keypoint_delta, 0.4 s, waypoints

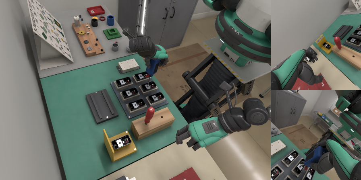R 147 586 594, 7 99 11, 76 -12 63, 36, tips 13 21 124, 24 70 125, 4 73 125, -13 65 122, -27 67 109. L 251 573 237, 0 100 3, 98 0 20, 54, tips 15 -12 124, 23 -81 125, 6 -81 126, -10 -40 66, -21 -40 59. Base. Camera 1584, 9 80 59, 99 -11 0

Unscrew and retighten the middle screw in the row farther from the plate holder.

R498499513515498523509503438t506542484i497477492m500485495r501497499l500500500 L500500500505500501496500500t500501500i500500500l500500500 B500500500
